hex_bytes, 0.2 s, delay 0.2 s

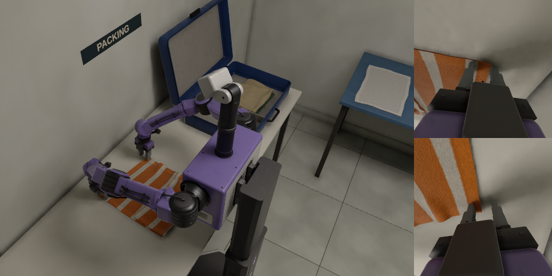R -255 1513 1375, -4 100 0, -80 -3 59, 39. L -428 1520 1118, 5 100 7, -82 1 57, 39. Base. Camera 1535, 4 70 71, 100 -5 0

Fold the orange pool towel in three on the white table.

7FD7F684080E80B80094A80080080080080080096D800800800
